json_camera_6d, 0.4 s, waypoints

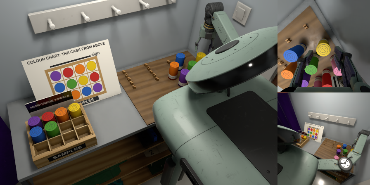R 375 -250 1308, -2 69 73, 99 11 -8, 64. Base. Camera 1709, 2 -68 -73
{"arm": {"position": [0.375, -0.250, 1.308], "rotation": [0.134, -0.717, 0.684, 0.991, 0.112, -0.076], "gripper": 0.064}, "base": [0.000, 0.000, 0.000]}

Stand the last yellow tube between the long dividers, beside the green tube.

{"arm": {"position": [0.373, -0.214, 1.348], "rotation": [0.135, -0.719, 0.682, 0.991, 0.112, -0.078], "gripper": 0.064}, "base": [0.000, 0.000, 0.000]}
